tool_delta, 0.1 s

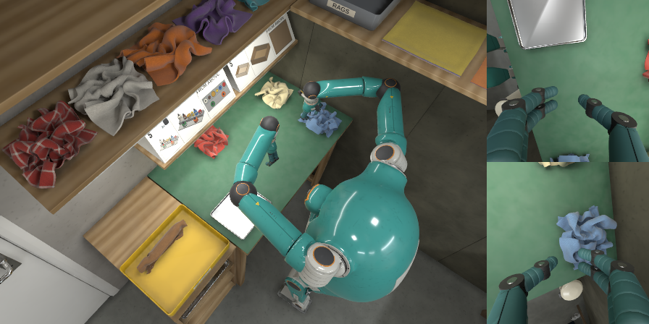R 341 1284 1031, 18 96 23, 74 -29 61, 30, tips 0 -24 146, 12 23 147, -12 23 147. L 114 1267 773, 1 100 0, -67 0 74, 30, tips 0 24 146, 12 -23 147, -12 -23 147. Base. Camera 1422, 1 86 51, 100 -1 0

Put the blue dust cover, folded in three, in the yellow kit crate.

R510497507500500517499t500501500i500500500m500501500 L500500500t500500500i500500500m500500500 B500500500
